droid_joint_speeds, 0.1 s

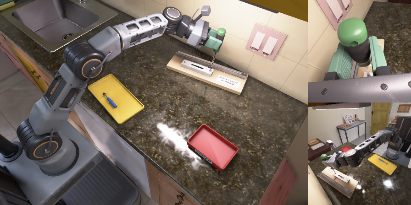R joints 9 43 55 107 -53 86, 711 -251 193, 43 -85 -31, -89 -45 0, 30. Torso joints 404. Base. Camera 91 -520 686, 42 42 -80, 67 -74 -3

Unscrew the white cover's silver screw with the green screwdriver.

[-0.08, 0.46, -0.75, 0.08, -0.61, -0.20, 1.00, 0.000, 0.000, 0.000, 0.00]
